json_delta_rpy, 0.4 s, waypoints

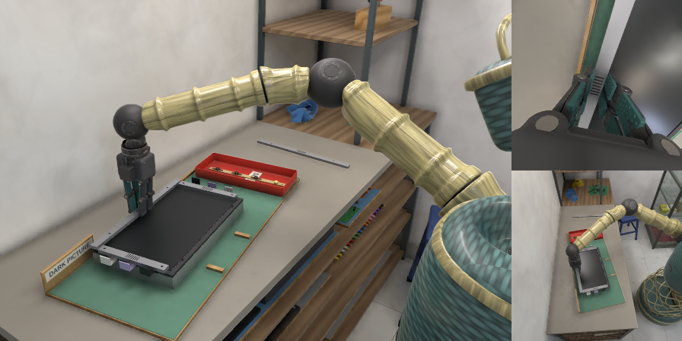R 910 9 76, 0 1 -100, -98 -22 0, 19. Camera 29 712 741, 52 -72 -46, -80 -59 1

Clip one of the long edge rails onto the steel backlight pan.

{"arm": {"position": {"x": 0.1, "y": -0.1, "z": -13.6}, "grip": 0.00}}
